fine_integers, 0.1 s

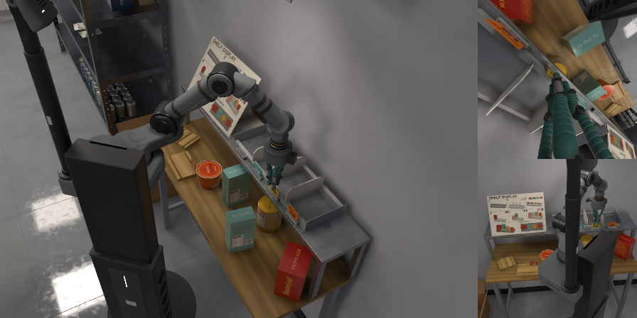R 177 -505 322, 1 -1 -100, -67 74 -1, 18. Base. Camera -974 -605 1512, 72 15 -68, 24 -97 4
17675,-50534,32175,-11353,29242,-124,1815,0,0,0

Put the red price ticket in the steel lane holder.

18191,-47961,34075,-11362,29266,6,1819,2,2,5
